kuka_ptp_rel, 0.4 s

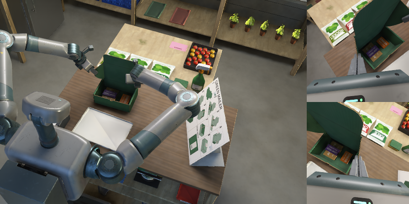R joints 103 33 -108 102 76 -59 53, 715 -114 165, 43 17 -89, 38 -92 1, 2. L joints 113 34 -124 101 88 -44 37, 717 152 169, 40 -23 -89, -52 -85 -1, 2. Torso joints 720. Base. Camera -430 -503 1529, 61 15 -78, 32 -95 7

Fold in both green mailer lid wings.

R: PTP_REL {A1 -0.80, A2 -5.67, A3 -0.85, A4 3.62, A5 -9.90, A6 -9.57, A7 29.50}
R: GRIP(0.2)
L: PTP_REL {A1 -1.27, A2 -5.19, A3 2.23, A4 4.11, A5 -12.47, A6 -10.47, A7 34.22}
L: GRIP(0.0)
SET_torso({t1 1.2})
